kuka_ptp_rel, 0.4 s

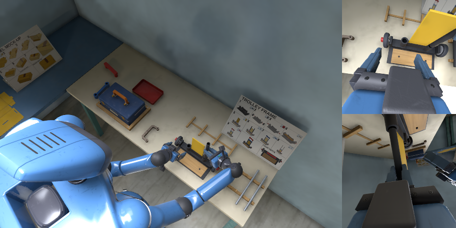R joints 7 31 72 61 -99 100, 626 -88 181, 5 86 -50, -100 6 0, 18. L joints -37 2 117 -32 -86 41, 509 41 148, 69 14 -71, 20 -98 0, 93. Torso joints 666. Base. Camera 84 -435 1593, 33 40 -85, 77 -64 -1

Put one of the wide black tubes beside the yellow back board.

R: PTP_REL {A1 0.01, A2 -0.15, A3 -2.10, A4 -0.29, A5 1.09, A6 -1.98}
R: GRIP(0.0)
